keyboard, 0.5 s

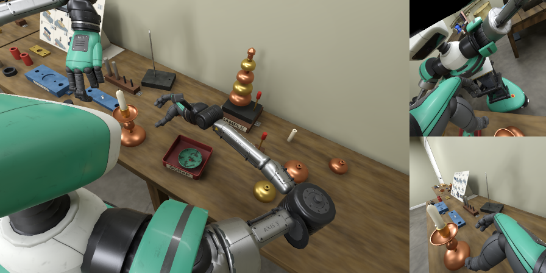R -119 584 548, -75 66 1, -7 -10 99, 69, tips 15 5 125, 24 89 126, 6 89 125, -10 40 66, -22 39 59. L -273 418 473, 0 100 0, 3 0 100, 51, tips 15 -14 125, 24 -80 126, 6 -80 125, -10 -40 66, -21 -39 60. Base. Camera 717, 5 79 62, 100 -6 0

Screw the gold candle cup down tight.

esc
